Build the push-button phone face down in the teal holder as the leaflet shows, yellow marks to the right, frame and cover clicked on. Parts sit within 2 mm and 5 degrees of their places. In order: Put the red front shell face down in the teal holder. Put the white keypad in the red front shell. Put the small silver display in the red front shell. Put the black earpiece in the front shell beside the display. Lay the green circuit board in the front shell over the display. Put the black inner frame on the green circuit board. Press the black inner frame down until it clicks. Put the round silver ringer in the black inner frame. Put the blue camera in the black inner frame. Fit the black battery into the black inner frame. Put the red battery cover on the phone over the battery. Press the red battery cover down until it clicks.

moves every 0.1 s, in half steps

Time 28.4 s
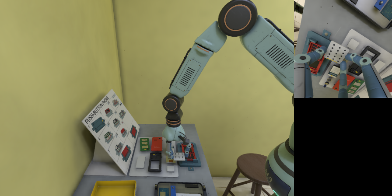C520 R523633416499600500400499509039t500446648i512508647m488508647e568499396

R568500553498502498500
R557510544
R542518533500502500500
R522520518
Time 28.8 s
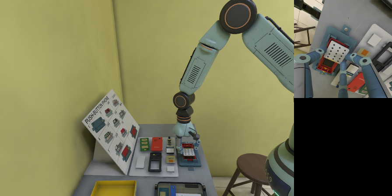C520 R535635424499600499401499511039t500446648i512508647m488508647e572497402

R507516505
R502510500
hold
R500500500
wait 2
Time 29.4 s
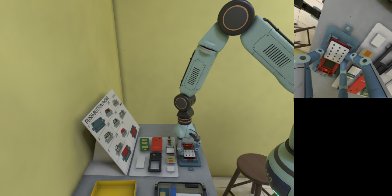C520 R535637425499600499401499511039t500446648i512508647m488508647e571498403

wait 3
R500502500
R500504502498500502500
hold
R500500500
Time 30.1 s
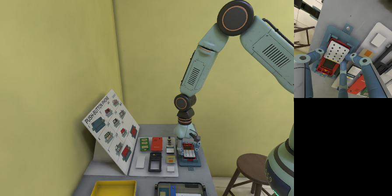C520 R535637425498600498401498511039t500446648i512508647m488508647e571498404

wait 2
R500502500t500501500i500499500m500499500
Ri500499500
Rt500499500i501501500m499501500
R500496500t500497500i503502500m497502500
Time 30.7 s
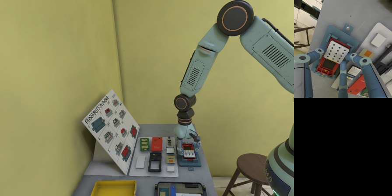C520 R535637425498600499401498511040t500445648i512508647m488508647e571498403

R500488500t500495500i505503500m495503500
R500480500t500483499i524513499m476513499
R500486500t500481499i536520499m465519499
Rt500488499i531517499
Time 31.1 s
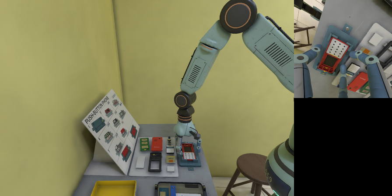C520 R535635425498600499401498510065t500434648i524515647m476515647e573496403

R500500500t500499499
Rt500507500
Rt500515500i500499500m499500500
R496494498t500514500i499499500m502499500
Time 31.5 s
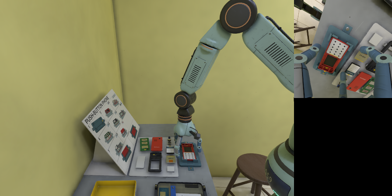C520 R535634425498600499401498511103t500433647i548528647m452528646e573496403

R488488497500498500500t500511500m502499500
R469488493t500506500
R448494488502498500500
R432502484502498498500t500502500
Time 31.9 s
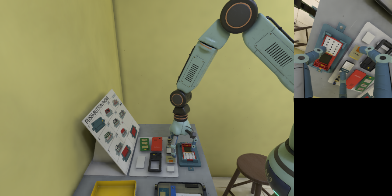C520 R529632423498600499400498509093t500445647i547527647m453527646e571497401

R423508481502498498500t500503500i492495500m508495500
R434514483t500501500i499500500m500500501
R452518489t500506500i491495500m509495500
R471518493t500499500i503502500m496502500
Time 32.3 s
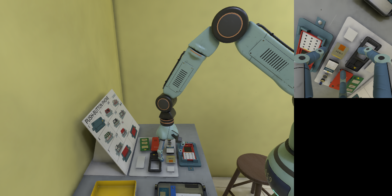C520 R515635420500600500400500508086t500447647i543525647m456525647e564504399

R488516497t500499500
R496508500m495503500
hold
R500500500
hold
